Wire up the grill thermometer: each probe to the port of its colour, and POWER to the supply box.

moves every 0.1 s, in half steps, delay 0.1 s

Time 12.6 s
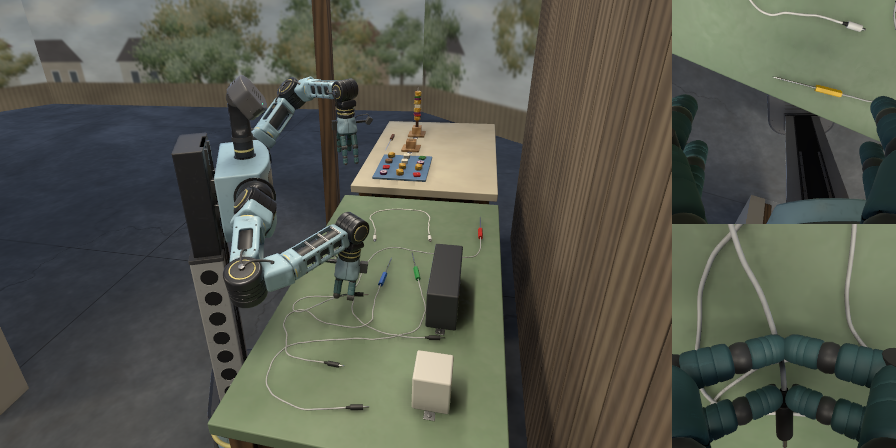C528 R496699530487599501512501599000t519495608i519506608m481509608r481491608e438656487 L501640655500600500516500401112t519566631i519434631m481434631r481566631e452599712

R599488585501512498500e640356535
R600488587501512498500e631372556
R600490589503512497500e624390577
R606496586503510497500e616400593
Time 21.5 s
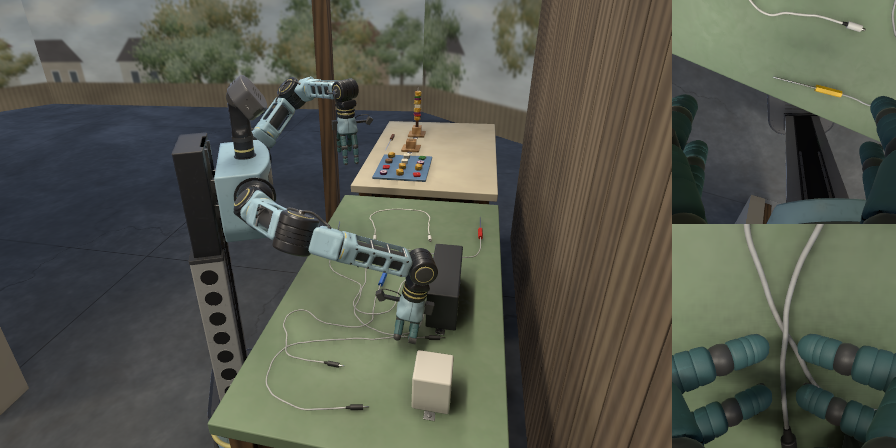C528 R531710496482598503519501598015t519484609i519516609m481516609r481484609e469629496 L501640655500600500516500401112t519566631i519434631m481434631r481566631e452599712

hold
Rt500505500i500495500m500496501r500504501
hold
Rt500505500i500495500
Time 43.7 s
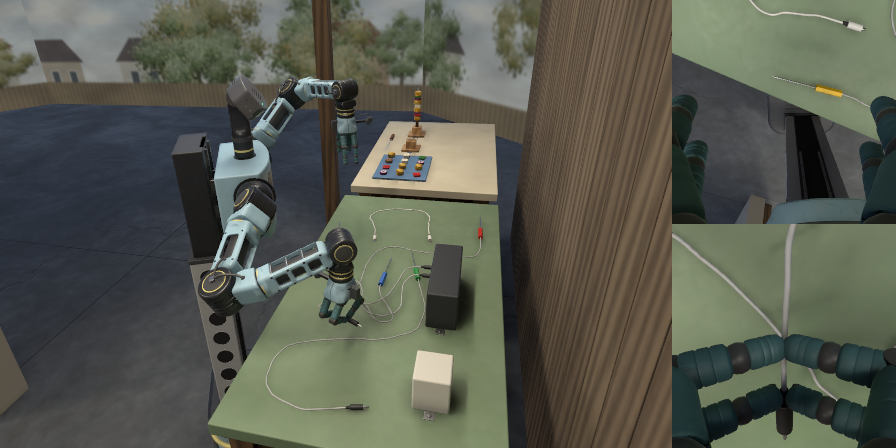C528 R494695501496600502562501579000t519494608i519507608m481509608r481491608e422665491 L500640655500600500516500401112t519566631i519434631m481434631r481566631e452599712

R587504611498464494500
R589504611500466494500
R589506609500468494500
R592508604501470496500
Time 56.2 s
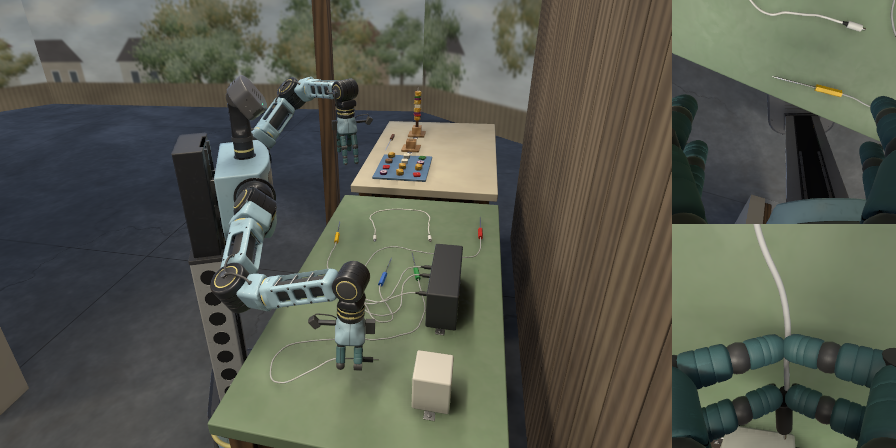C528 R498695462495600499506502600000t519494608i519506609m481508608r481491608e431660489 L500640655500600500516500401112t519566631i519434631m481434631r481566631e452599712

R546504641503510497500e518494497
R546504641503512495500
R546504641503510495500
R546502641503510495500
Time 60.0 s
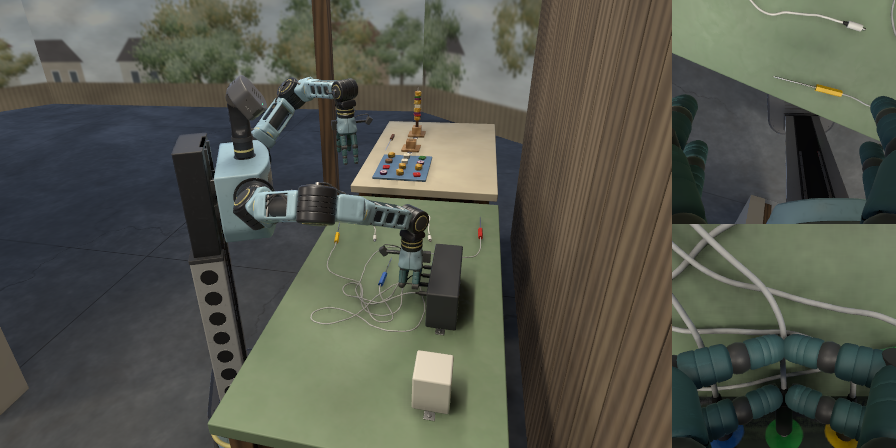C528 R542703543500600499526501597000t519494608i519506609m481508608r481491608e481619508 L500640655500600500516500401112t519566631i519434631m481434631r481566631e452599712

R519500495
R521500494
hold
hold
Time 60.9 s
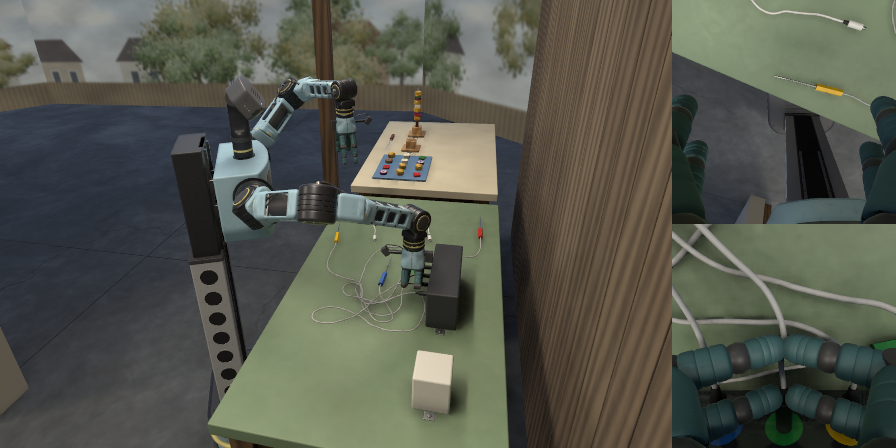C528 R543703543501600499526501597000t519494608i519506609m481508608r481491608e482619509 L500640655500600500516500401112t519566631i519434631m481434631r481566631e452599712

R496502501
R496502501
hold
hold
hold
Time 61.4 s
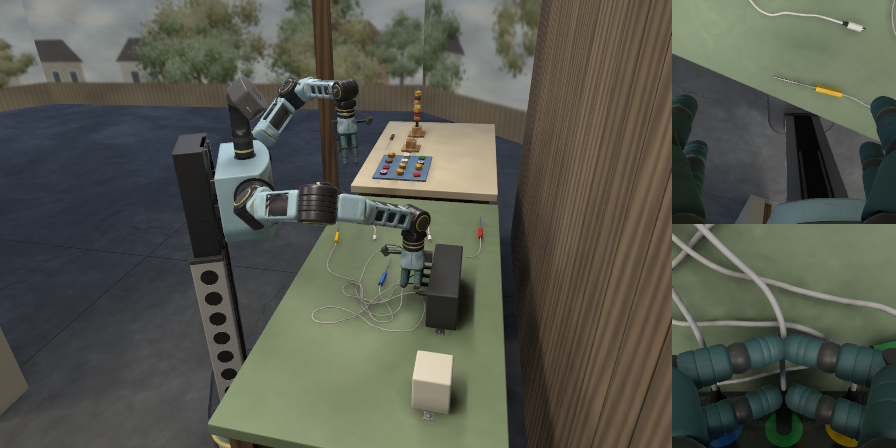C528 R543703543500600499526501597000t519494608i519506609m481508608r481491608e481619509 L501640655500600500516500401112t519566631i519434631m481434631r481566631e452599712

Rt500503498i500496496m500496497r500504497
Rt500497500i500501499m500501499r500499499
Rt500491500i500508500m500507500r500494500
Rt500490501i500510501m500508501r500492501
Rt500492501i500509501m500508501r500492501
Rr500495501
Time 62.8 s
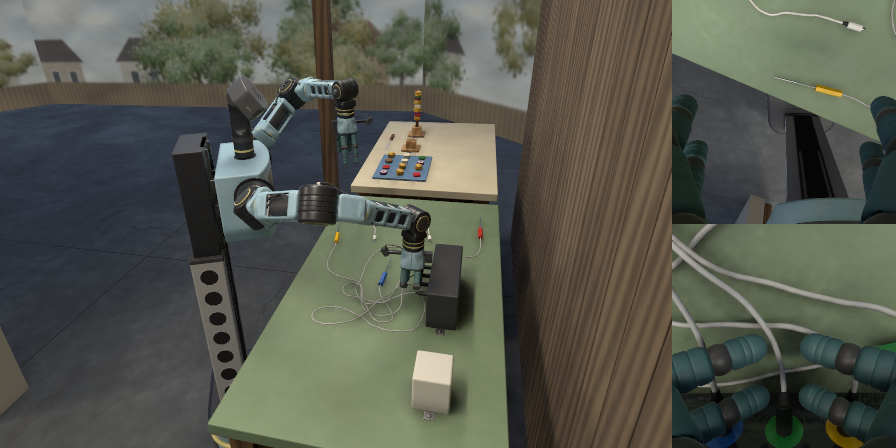C528 R543703543500600499526501597018t519483609i519517609m481517609r481483609e481619509 L501640655500600500516500401112t519566631i519434631m481434631r481566631e452599712

R488458503
R479438506
R465422509
R452408513e455480471
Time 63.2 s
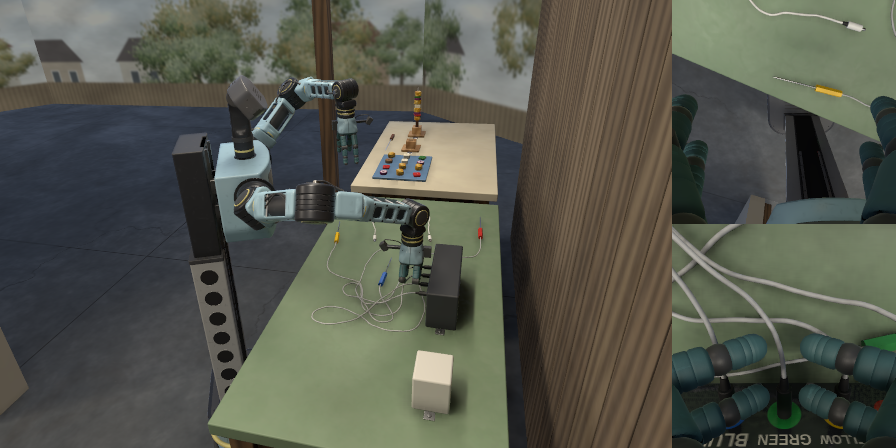C528 R542698543500600499526500597018t519483609i519517609m481517609r481483609e479617508 L501640655500600500516500401112t519566631i519434631m481434631r481566631e452599712

R436402517
R426402518
R419406522
R417408522
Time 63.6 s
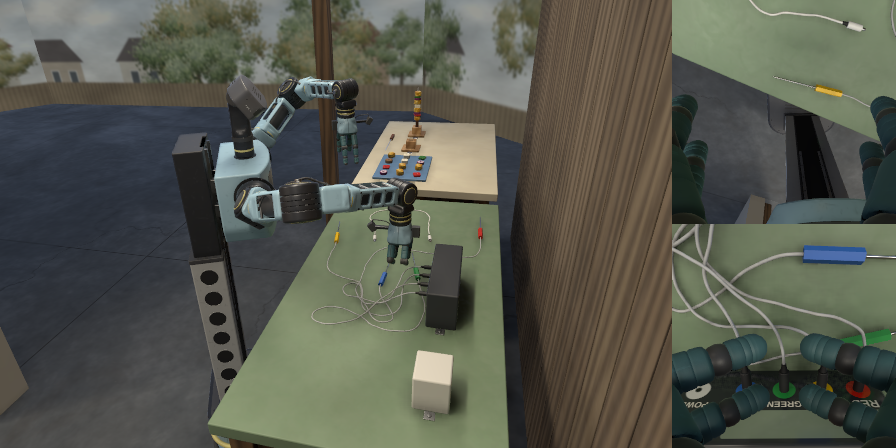C528 R533682546501600500526500597018t519483609i519517609m481517609r481483609e471613502 L501640655500600500516500401112t519566631i519434631m481434631r481566631e452599712

R417410522
R418412520
R428422517e467498486
R442438515e479500491
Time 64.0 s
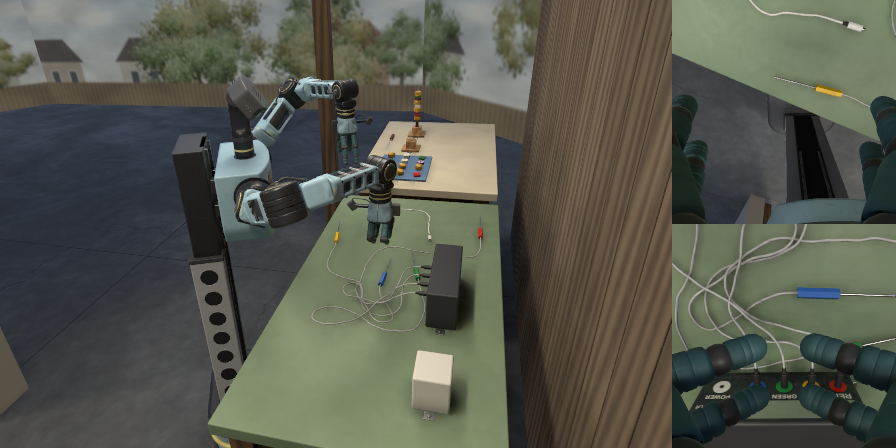C528 R520667549501600500526500597018t519483609i519517609m481517609r481483609e462612498 L501640655500600500516500401112t519566631i519434631m481434631r481566631e452599712

R459458511
R477476506
hold
hold
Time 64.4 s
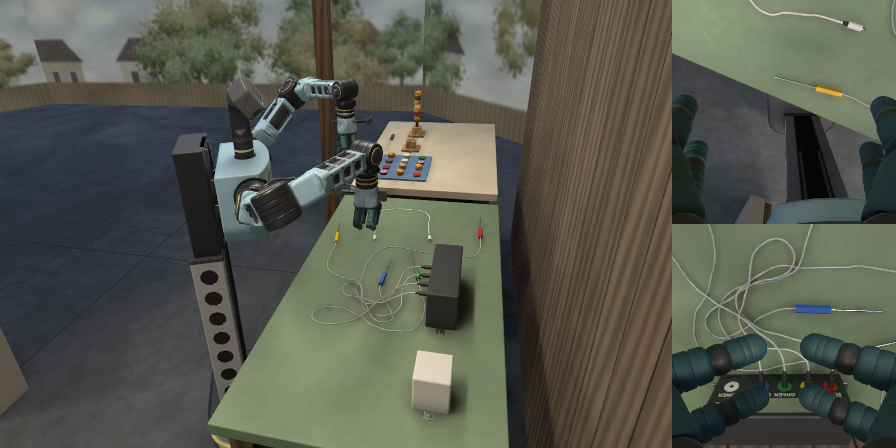C528 R512658551501600499526500597018t519483609i519517609m481517609r481483609e459612497 L501640655500600500516500401112t519566631i519434631m481434631r481566631e452599712

hold
hold
B500498497
B502493489
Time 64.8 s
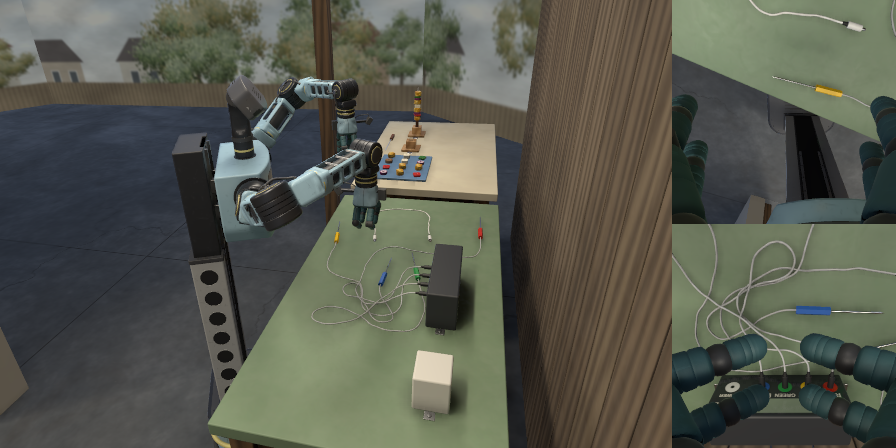C528 R512658551500600499526501597018t519483609i519517609m481517609r481483609e459612497 L501640655500600500516500401112t519566631i519434631m481434631r481566631e452599712

R498502499 B503485478
B505476466
B506468454
B507461444
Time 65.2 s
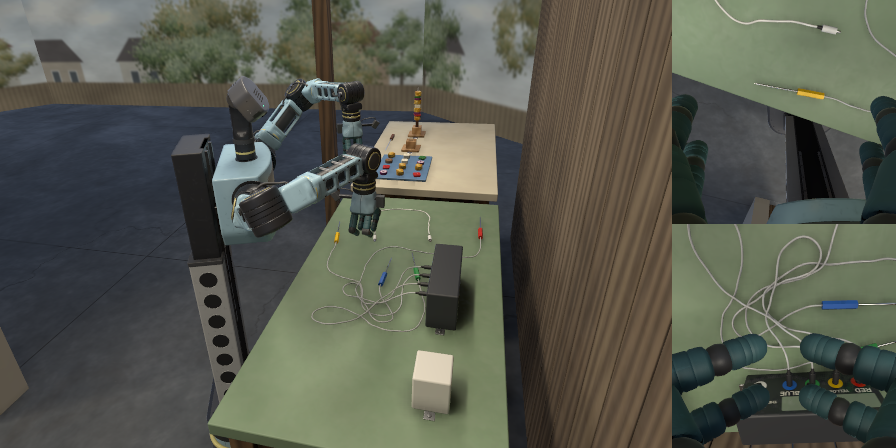C528 R510658537500600499533501594018t519483609i519517609m481517609r481483609e454612489 L506640641500600500509500400112t519566631i519434631m481434631r481566631e460599704

B507456436
B507451430
B508448425
B508446422
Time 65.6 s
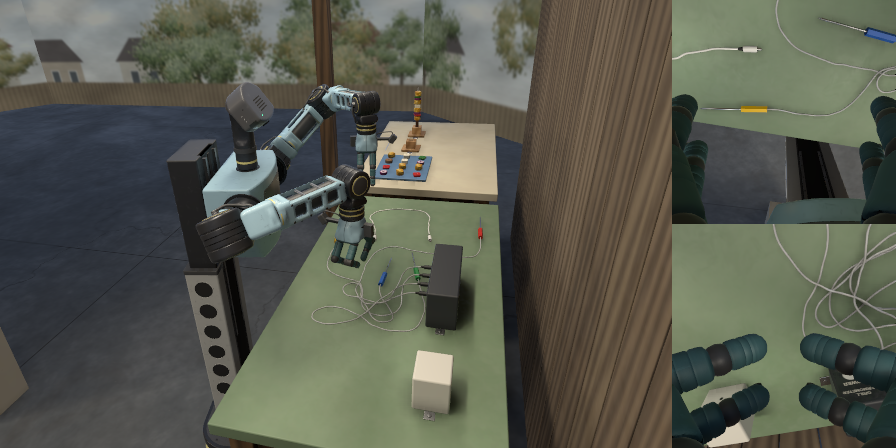C528 R499658500500600499551501586018t519483609i519517609m481517609r481483609e437612465 L516641603500600500489500401112t519566631i519434631m481434631r481566631e481599676

B508446420
B508446421
B508447424
B508450429
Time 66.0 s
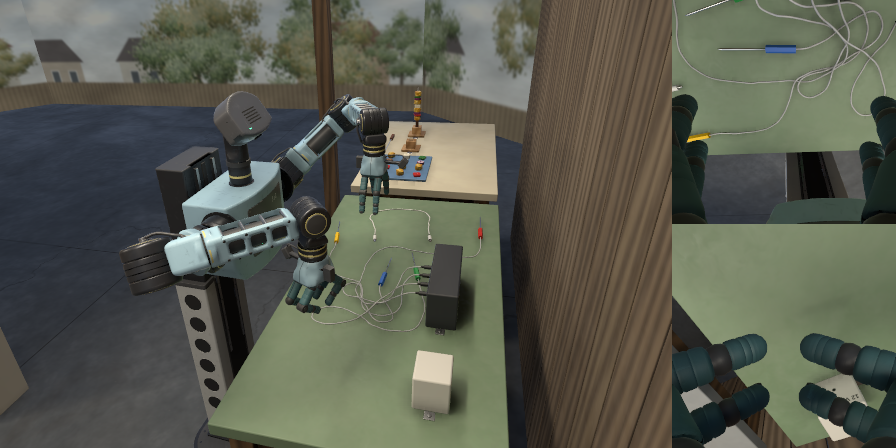C528 R477658459500600500569500572018t519483609i519517609m481517609r481483609e408612439 L517640555500600500467500406112t519566631i519434631m481434631r481566631e501599634

B507455435
B506462443
B506468452
B505475463
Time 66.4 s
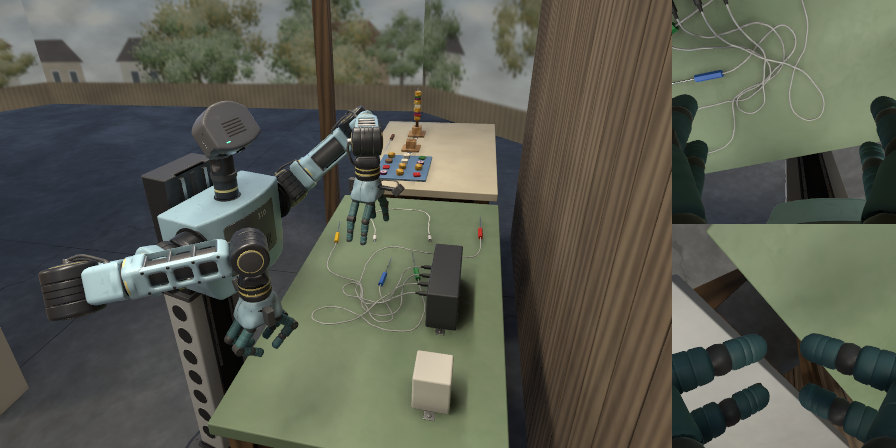C528 R453658431500600500581500558018t519483609i519517609m481517609r481483609e381612424 L510640518500600500450500413112t519566631i519434631m481434631r481566631e509599597

B503483475
B502491487
hold
hold
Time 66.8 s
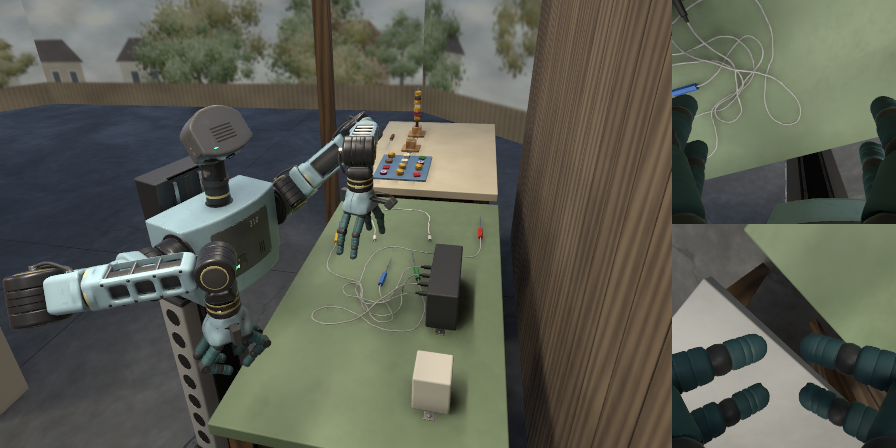C528 R444658422500600500585500553018t519483609i519517609m481517609r481483609e368612419 L506640506500600500444500417112t519566631i519434631m481434631r481566631e511599581

hold
hold
hold
hold
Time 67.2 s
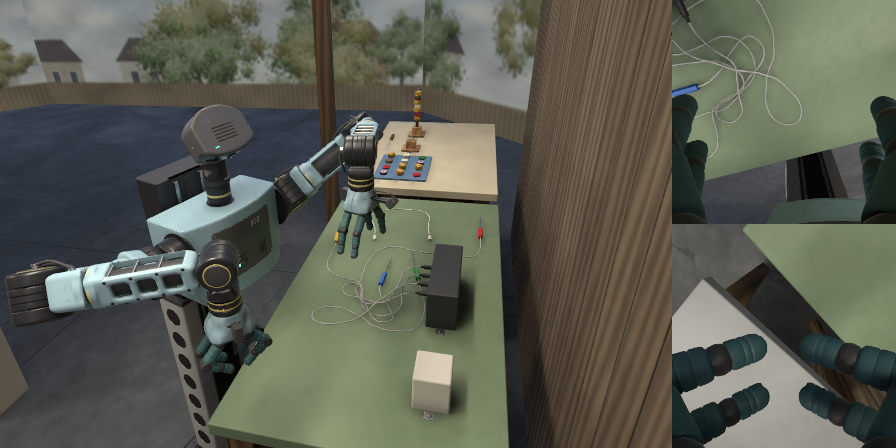C528 R444658423500600500585501553018t519483609i519517609m481517609r481483609e369612419 L507640506500600500444500417112t519566631i519434631m481434631r481566631e511599581

hold
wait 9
L508510521500494500500t500493500i500507500m500507500r500493500
L520520542500488500500t500488500i500512500m500512500r500488500
L538534573500476500500t500488500i500512500m500512500r500488500
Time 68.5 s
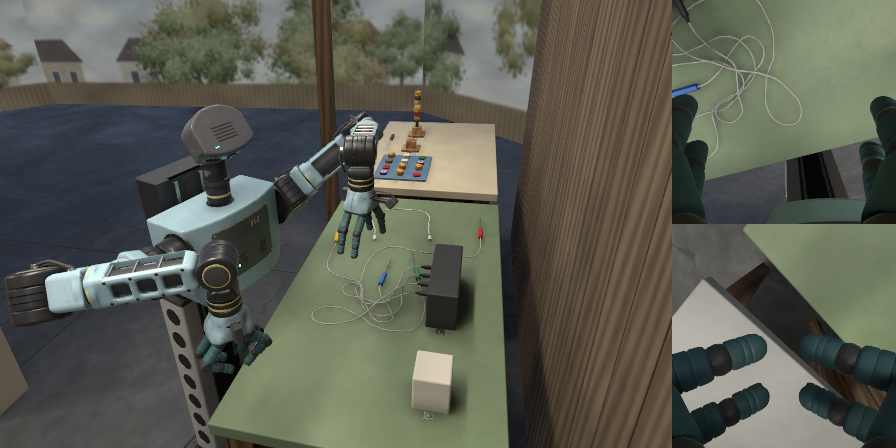C528 R444658423500600500585500553018t519483609i519517609m481517609r481483609e369612419 L508641507500600500446500416109t519562631i519437631m481437631r481563631e511600584

L550544594499468498500t500489500i500511500m500511500r500489500
L558550611499458498500t500489500i500511500m500511500r500489500
L560552617499450498500t500489495i500511497m500511497r500489497e492558610
L560554618499444498500t500489489i500511492m500511492r500489492e483564608
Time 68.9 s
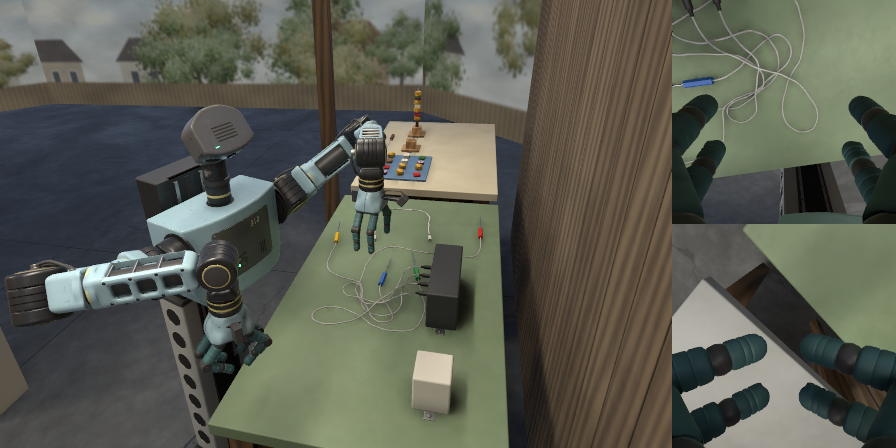C528 R444658423500600500585500553018t519483609i519517609m481517609r481483609e369612419 L516648522500600499462500407081t519548631i519451631m481451631r481549631e512609600

L560556618501440498500t500483483i500513486m500513486r500487486e477568601
L560556618501436498500t500486485i500516483m500516483r500484483
L561556620501432498500t500489489i500513486m500513486r500487486
L561556620501428498500t500492493i500510490m500510490r500490490
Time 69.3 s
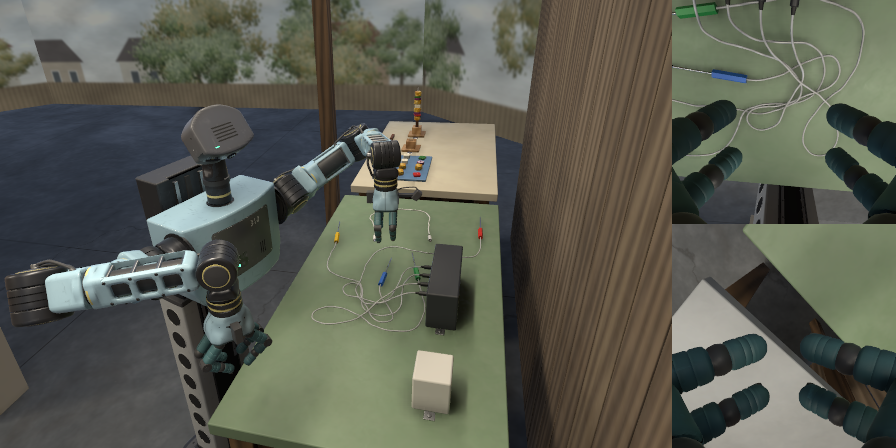C528 R444658423500600500585500553018t519483609i519517609m481517609r481483609e369612419 L525656539501600499491499400050t519531616i519465620m481465620r481535620e509617613

L561556620503426497500t500492496i500508494m500508494r500491494
L562556618503424497500t500491498i500508496m500508496r500492496
L562558618505424497500t500495499i500509498m500509498r500491498
L562558618505424497500t500496499i500502498m500502498r500498498
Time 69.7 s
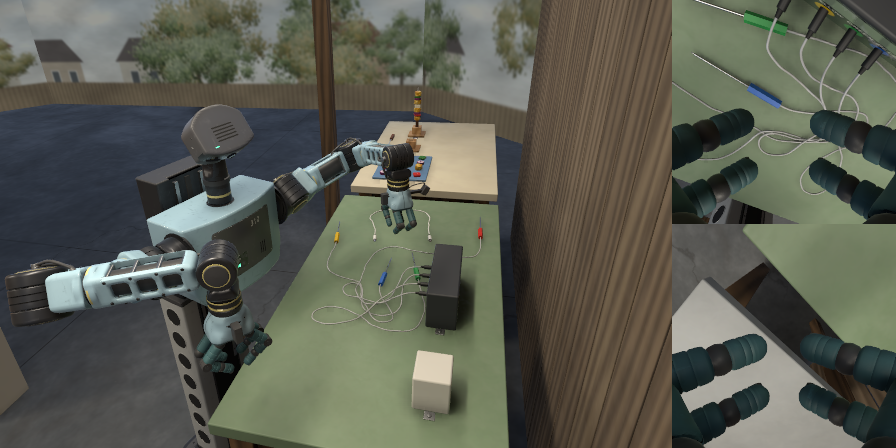C528 R444658423500600500585500553018t519483609i519517609m481517609r481483609e369612419 L536665559502600500532499405028t519521609i519476610m481476610r481523610e503632625

L563558620505426497500t500491495i500510493m500510493r500490493
L563556620503426497500t500498499i500504498m500504498r500496498
L563556622503428497500t500495497i500510495m500510495r500490495
L563556620505430497500t500504503i500498504m500498504r500502504
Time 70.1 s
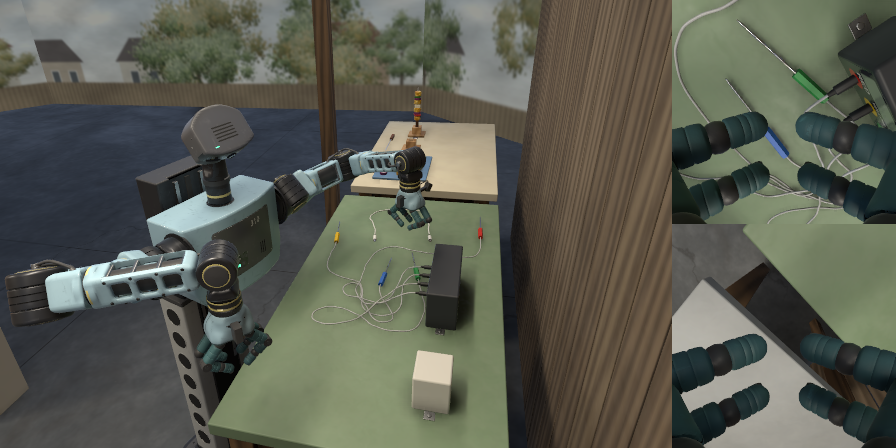C528 R444658423500600500585500553018t519483609i519517609m481517609r481483609e369612419 L546674578503600502568500427012t519513606i519485606m481485606r481515606e497643631

L563556620505434497500
L563556620505438497500r500505504
L563554620504442499500
L563554620504448499500i500499500m500499500
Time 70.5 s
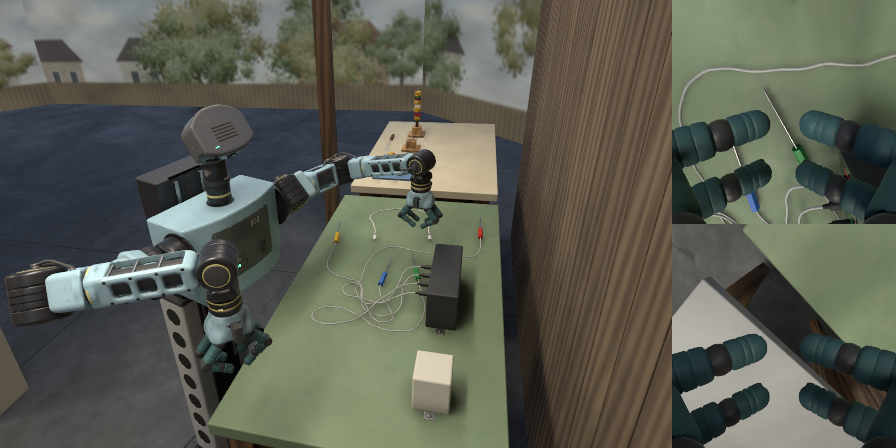C528 R444658423500600500585500553018t519483609i519517609m481517609r481483609e369612419 L557684597502600504591500458017t519517609i519484609m481484609r481516609e492647634

L559552615503454497500
L550544596505464497500
L538532575503474497500
L524518545503486497500
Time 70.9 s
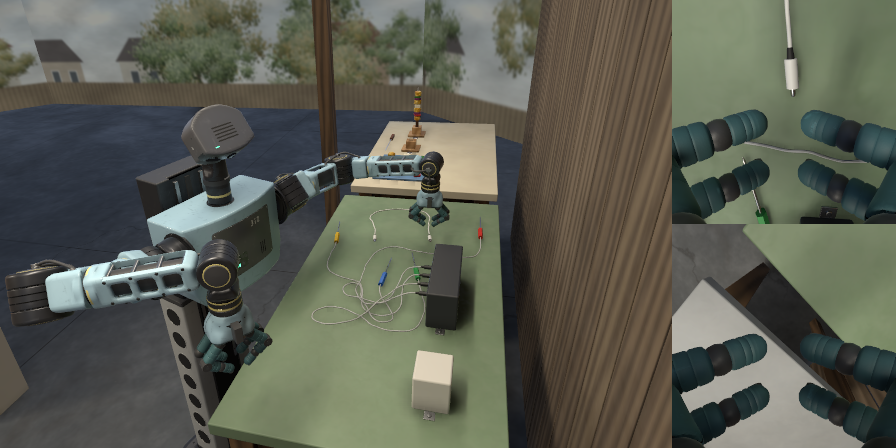C528 R444658423500600500585501553018t519483609i519517609m481517609r481483609e369612419 L567692616500600506599501484018t519517609i519483609m481483609r481517609e493646633

L512510524
hold
hold
hold
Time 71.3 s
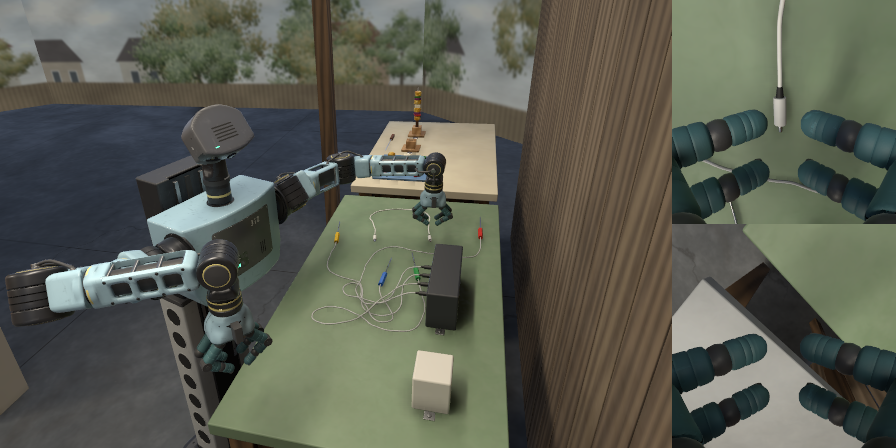C528 R444658423500600500585501553018t519483609i519517609m481517609r481483609e369612419 L570695622501600507599500490018t519517609i519483609m481483609r481517609e495645632

hold
L499512513
L498528525
L496552540
L496568547
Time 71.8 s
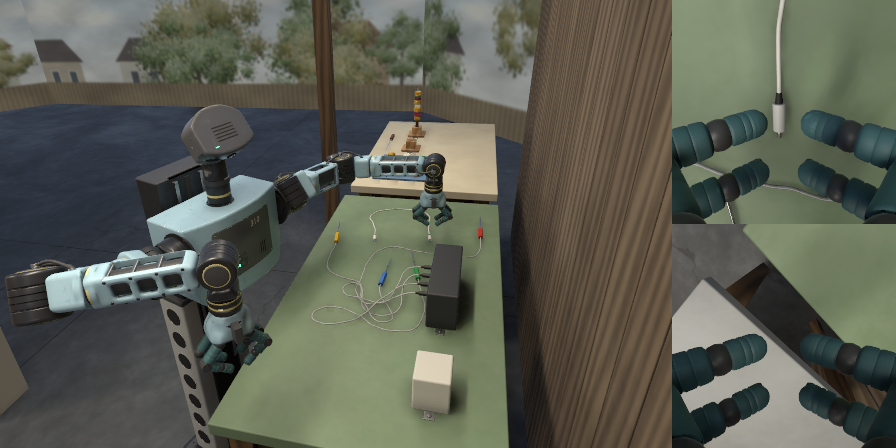C528 R444658423500600500585501553018t519483609i519517609m481517609r481483609e369612419 L570696623501600507599500490018t519517609i519483609m481483609r481517609e494645633

L496572538500498500500
L498564523
L499550511
L499536504
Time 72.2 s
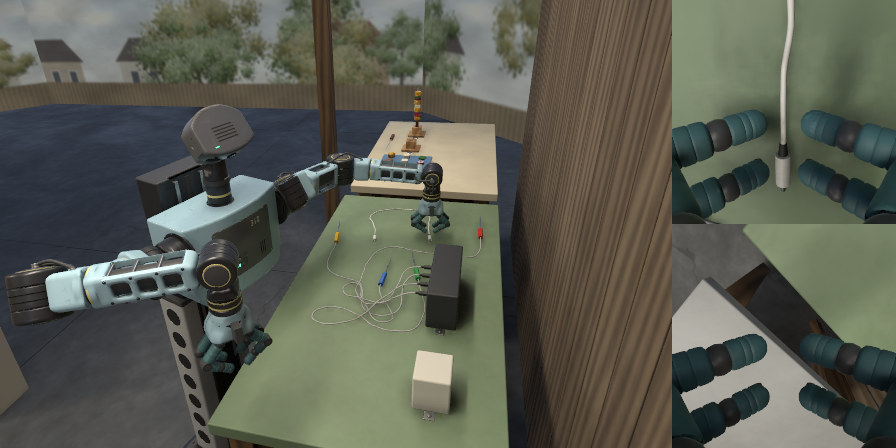C528 R444658423500600500585501553018t519483609i519517609m481517609r481483609e369612419 L570707630500600507600500490018t519517609i519483609m481483609r481517609e494645633

L498522501
hold
hold
Lt500495500i500505500m500503501r500496501
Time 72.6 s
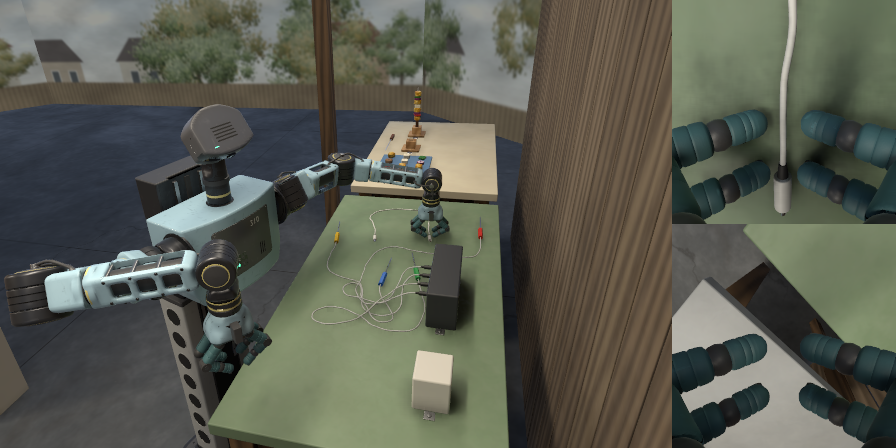C528 R444658423500600500585500553018t519483609i519517609m481517609r481483609e369612419 L570711630501600506600500491018t519517609i519483609m481484607r481517608e494645633

Lm500503502r500497502
Lt500495500i500505500m500503502r500497502
Lt500495500i500505500m500503502r500497502
Lt500495500i500505500m500503502r500497502
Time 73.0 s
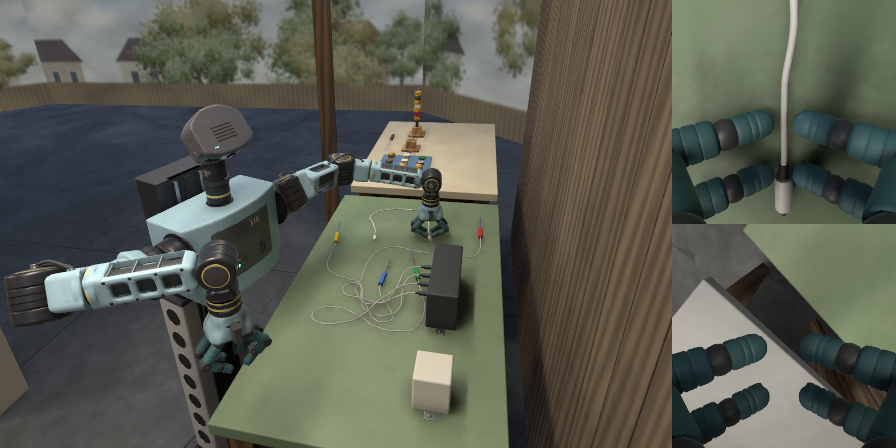C528 R444658423500600500585500553018t519483609i519517609m481517609r481483609e369612419 L569711630501600506600500491009t519512609i519487609m481487607r481513607e494645633

Lt500495500i500505500m500503502r500497502
Lt500495500i500505500m500498502r500502502
Lt500495500i500505500
Lt500495500i500505500
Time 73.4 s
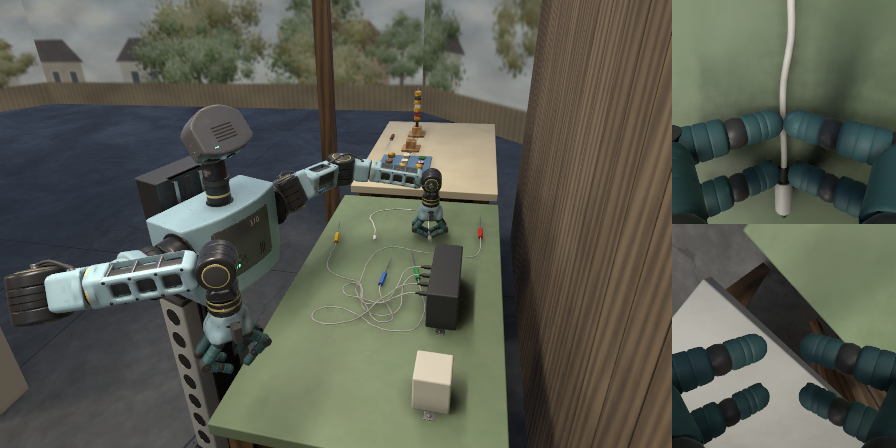C528 R444658423500600500585500553018t519483609i519517609m481517609r481483609e369612419 L569711630501600506600500490000t519507609i519492609m481490607r481510607e494645633

Li500506500
L499508502t500498498i500503497m500501500r500499500
Lt500496496i500506495m500505498r500495498
Lt500495495i500508494m500507497r500493497
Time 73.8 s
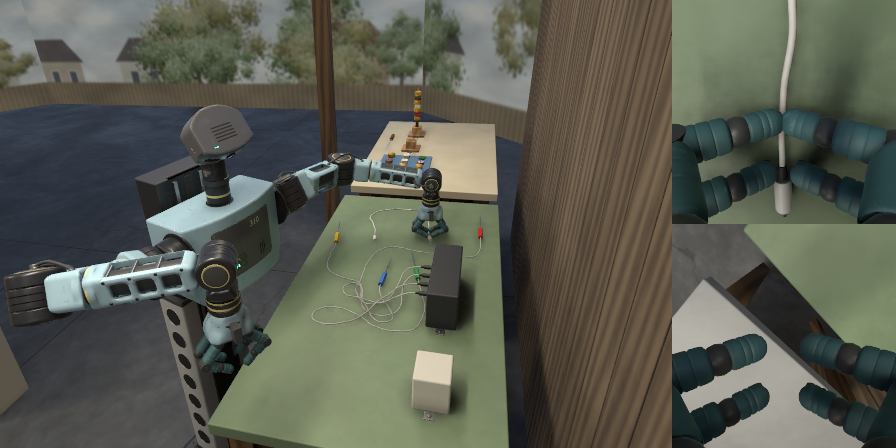C528 R444658423500600500585500553018t519483609i519517609m481517609r481483609e369612419 L570711630501600507600500490000t519506611i519492611m481488608r481512608e494645633

hold
hold
hold
L501494502
L498478501
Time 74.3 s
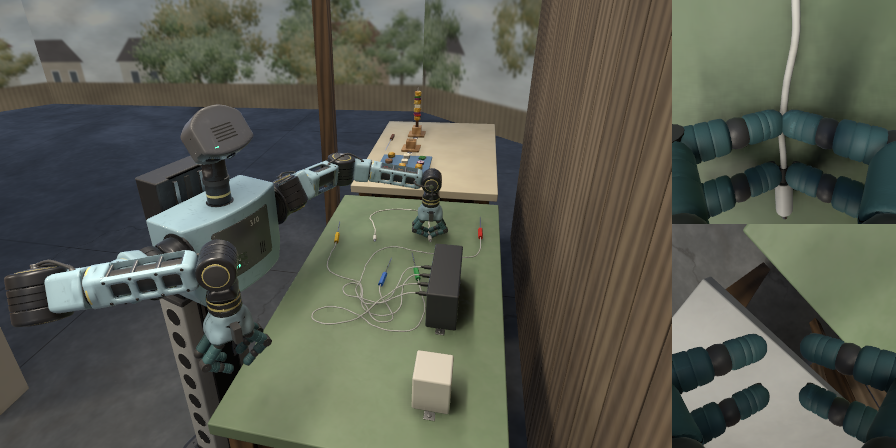C528 R444658423500600500585500553018t519483609i519517609m481517609r481483609e369612419 L569712630501600507600500491000t519505609i519493609m481491607r481509607e494645633

L495450495500496500500
L485426481500490500500t500496497i500506496m500502499r500498499
L465420455498480501500t500497498i500505497r500499499
L446428429498472501500r500498499
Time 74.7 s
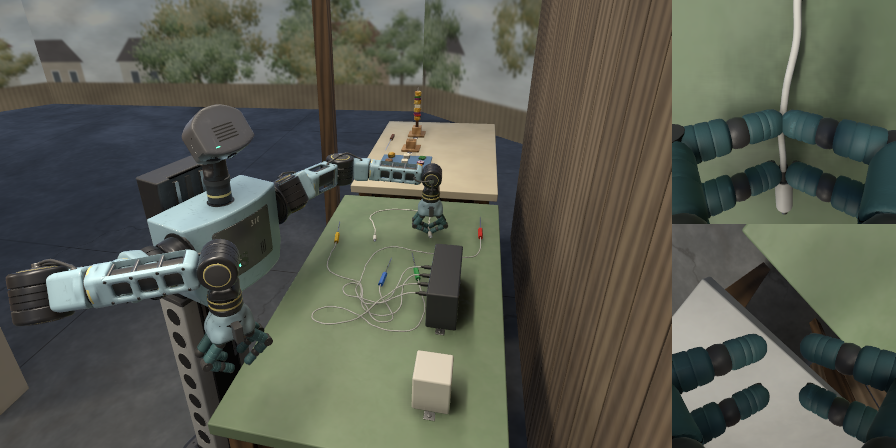C528 R444658423500600500585501553018t519483609i519517609m481517609r481483609e369612419 L569705629501600507600500492000t519505609i519493609m481491607r481509607e493646634

L430448407498464501500t500496497i500506496m500503498r500497498
L420468395498458501500t500495497i500507495r500496498e465522516
L415484390496454501500t500495496m500504497r500496497e468524513
L414494386494450502500e475522509
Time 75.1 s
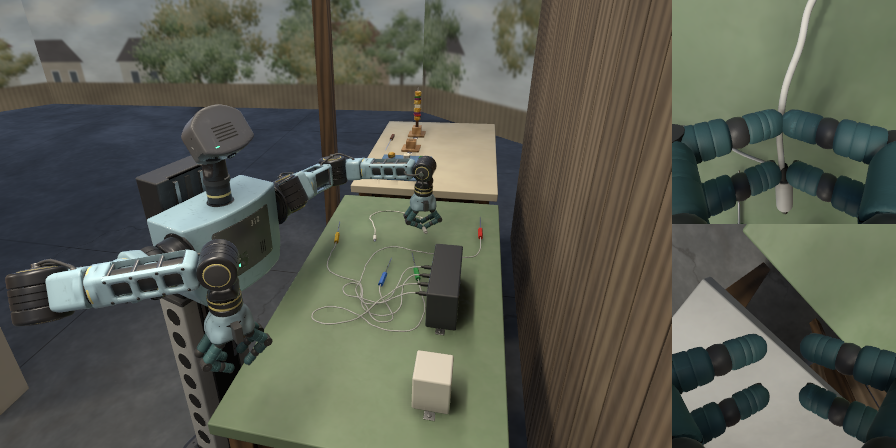C528 R444658423499600500585501553018t519483609i519517609m481517609r481483609e369612419 L559695616500600506599499511000t519506610i519493610m481491608r481509608e487648637

L413500384494448502500i500508494e485518504
L417502383494444502500i500508495
L419502381494444502500
L424502377494442500500
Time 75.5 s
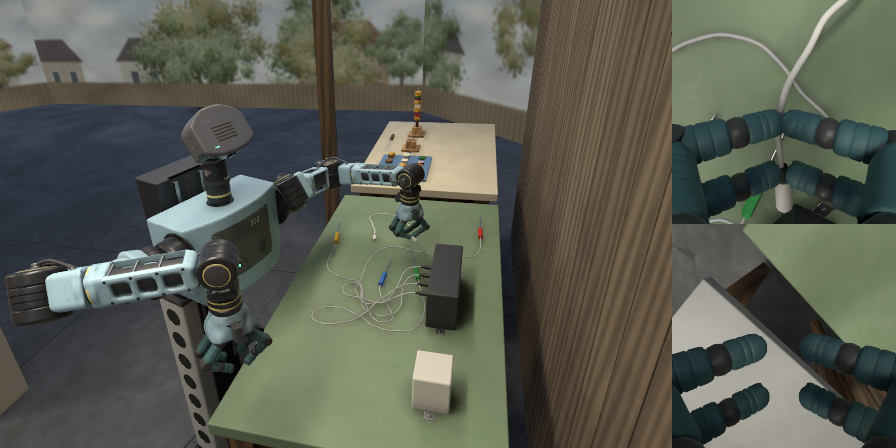C528 R444658423499600500585501553018t519483609i519517609m481517609r481483609e369612419 L546695597500600504592499539000t519505609i519493610m481491607r481509607e484651638

L427502374494442500500
L433504373496442499500
L438504369496444499500
L442504366496446499500
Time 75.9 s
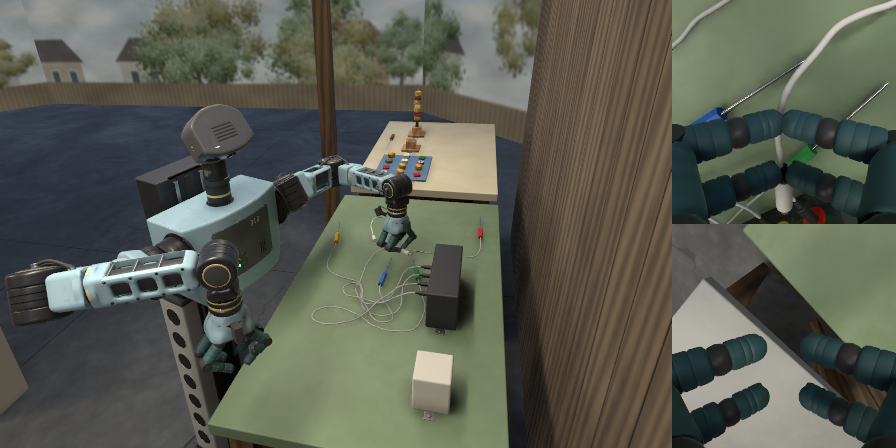C528 R444658423500600500585501553018t519483609i519517609m481517609r481483609e369612419 L534695577500600502575498566000t519505609i519493610m481491607r481509607e488648636

L446504365494448500500
L448504365494450500500
L450504364496454499500e590434412
L455506363496458499500e589424390
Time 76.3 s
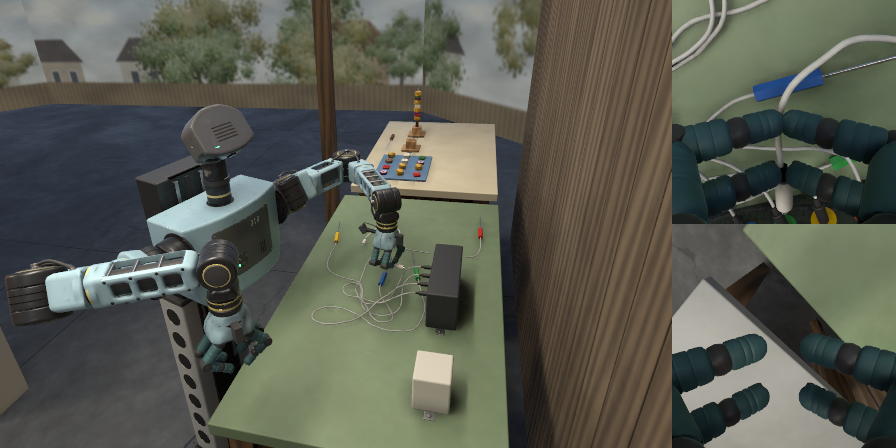C528 R444658423500600499585501553018t519483609i519517609m481517609r481483609e369612419 L525695555501600501552499585000t519505609i519493610m481491607r481509607e502640627

L468512364498464499500
L483518366498470499500
L513528385
L537534407496490499500
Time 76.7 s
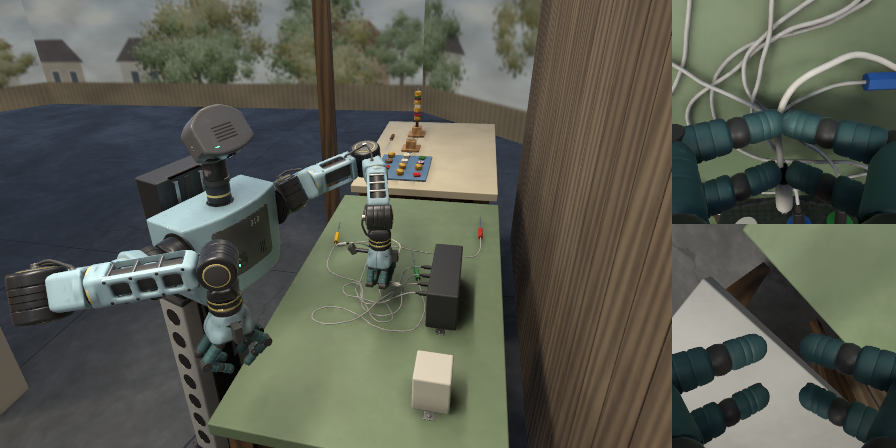C528 R444658423500600499585501553018t519483609i519517609m481517609r481483609e369612419 L520697530502600501531498595000t519505609i519493610m481491607r481509607e518627602

L550532439
L547526465
L531516485
hold
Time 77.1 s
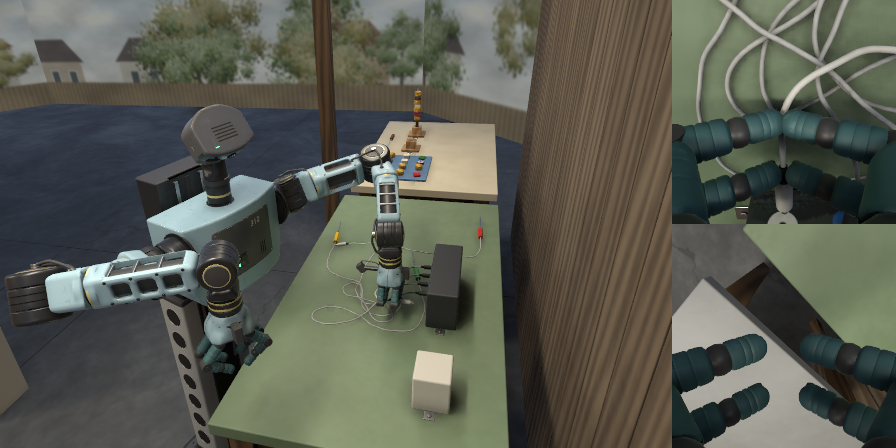C528 R444658423500600500585501553018t519483609i519517609m481517609r481483609e369612419 L527702520502600500528499596000t519505609i519493610m481491607r481509607e521627594

L504504499
hold
hold
hold
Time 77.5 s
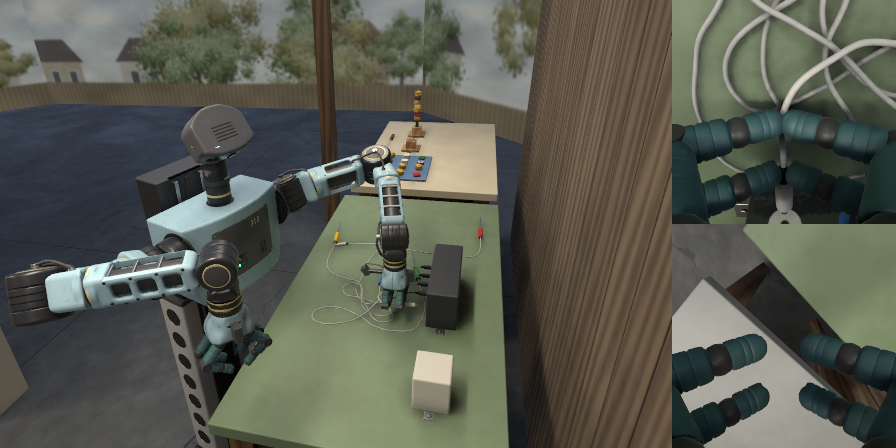C528 R444658423500600500585501553018t519483609i519517609m481517609r481483609e369612419 L529703519503600500528500596000t519505609i519493610m481491607r481509607e521627593

hold
hold
L499500502
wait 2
L504500501501500504500
L512502499502500506500
L520502497
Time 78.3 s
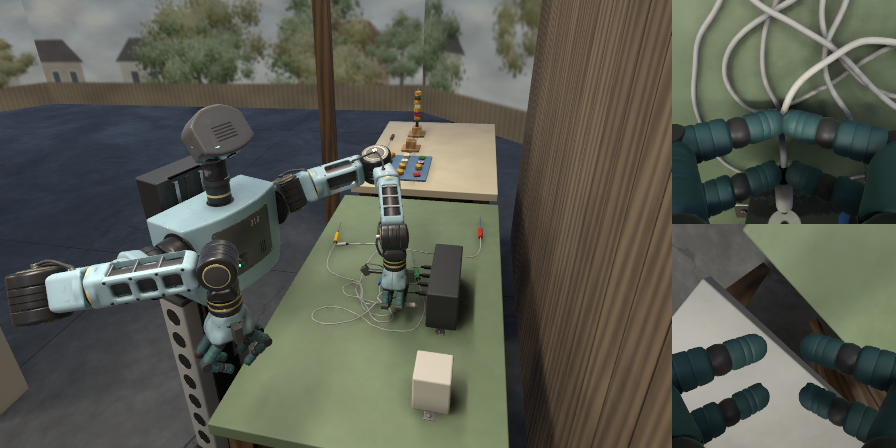C528 R444658423500600500585501553018t519483609i519517609m481517609r481483609e369612419 L529703519502600500528500596000t519505609i519493610m481491607r481509607e521628593

L521502494
L519500495
L515500496
L514500498
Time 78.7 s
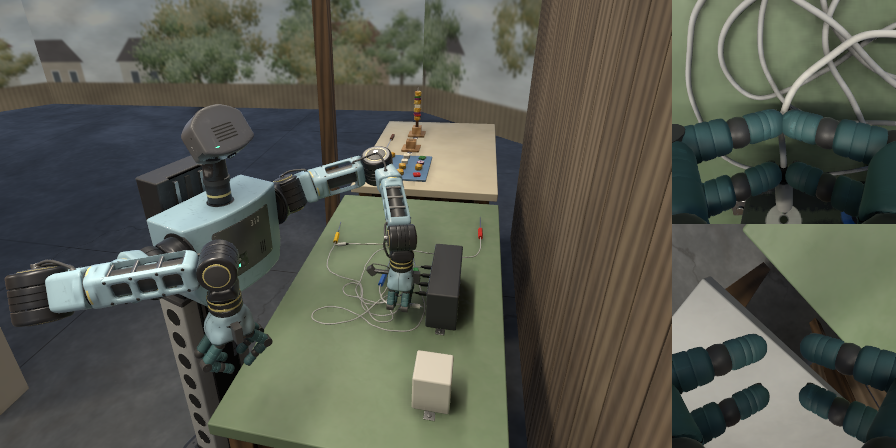C528 R444658423500600500585501553018t519483609i519517609m481517609r481483609e369612419 L532703519500600500528500596000t519505609i519493610m481491607r481509607e522628591

L512500499
L510500497
L510500497
Lt500495497i500507495m500503498r500497498
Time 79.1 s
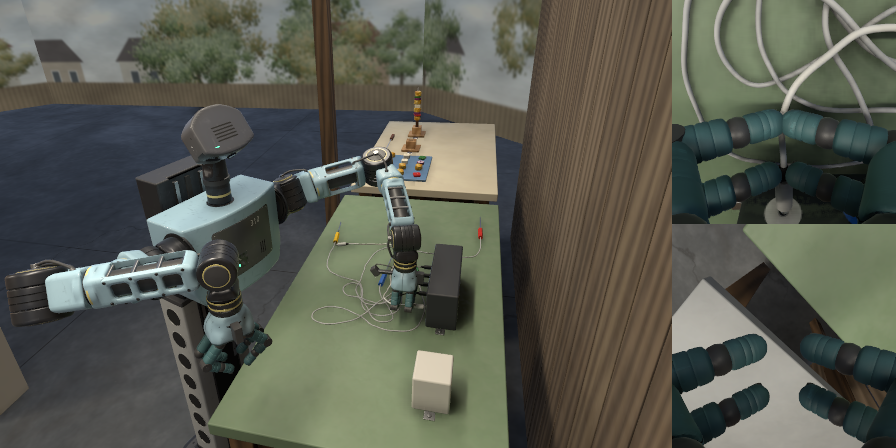C528 R444658423500600500585501553018t519483609i519517609m481517609r481483609e369612419 L534703518500600500528500596000t519505609i519493610m481491607r481509607e522628591

Lm500504498r500496498
hold
Lt500495496i500508494
hold
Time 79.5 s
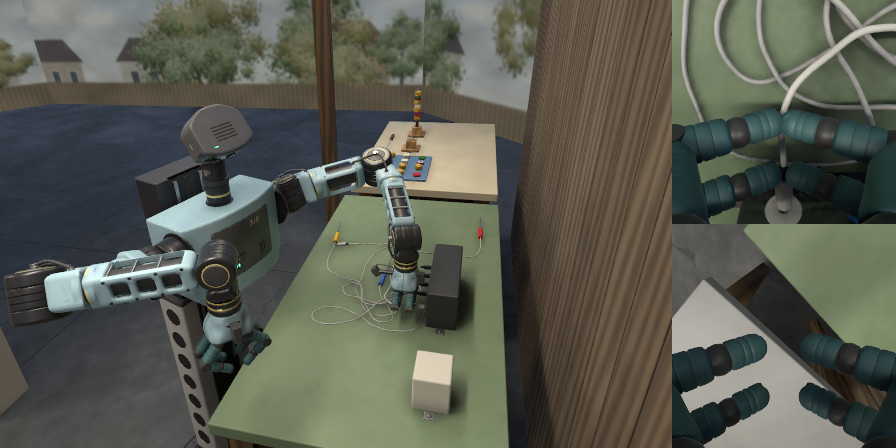C528 R444658423500600500585500553018t519483609i519517609m481517609r481483609e369612419 L535703518500600500528500596000t519505610i519493610m481491607r481509608e522628590

Lr500496497
L508500498
L512500497
L515500496
L520502497
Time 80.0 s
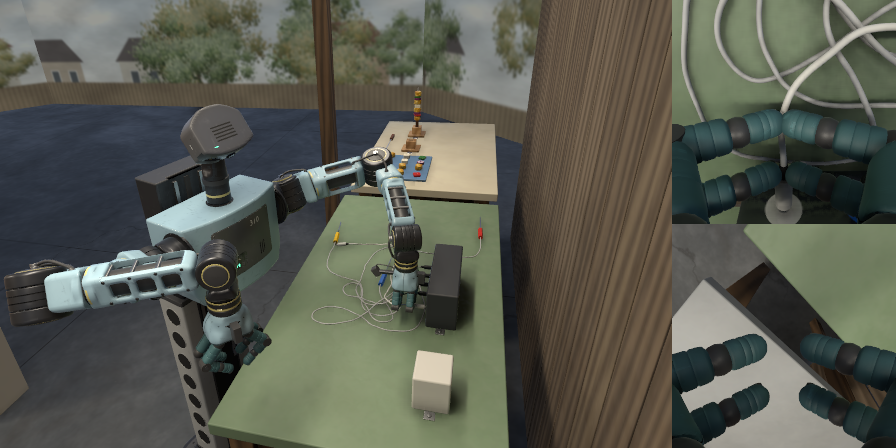C528 R444658423500600500585500553018t519483609i519517609m481517609r481483609e369612419 L535703518500600500528500596000t519505609i519493610m481491608r481509608e522628590

L520502497
hold
hold
L515502496
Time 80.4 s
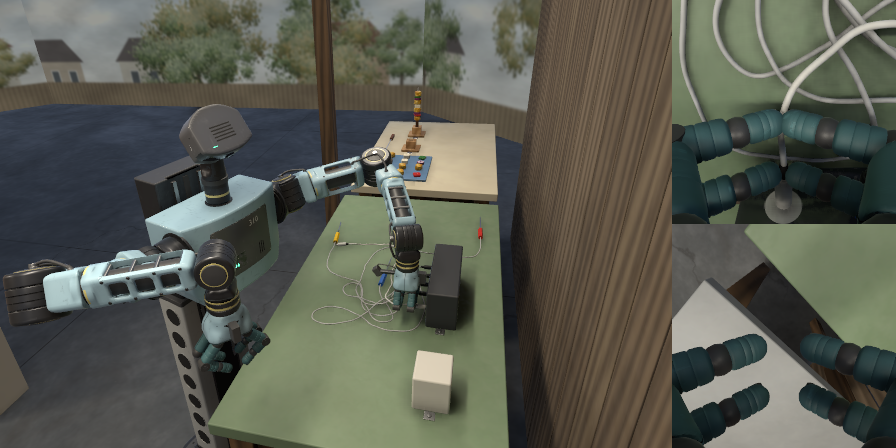C528 R443658423500600500585500553018t519483609i519517609m481517609r481483609e369612419 L536703518501600500528500596000t519505609i519493610m481491608r481509607e522628590

hold
hold
hold
L504502501
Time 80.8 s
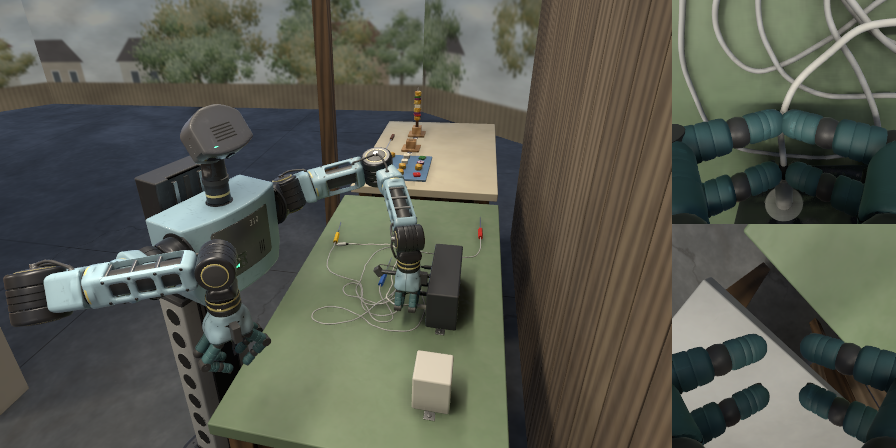C528 R444658423500600500585500553018t519483609i519517609m481517609r481483609e369612419 L537703517501600500528500596000t519505609i519493610m481491608r481509607e522628590

L501502502
L497500503
L495500503
hold
hold
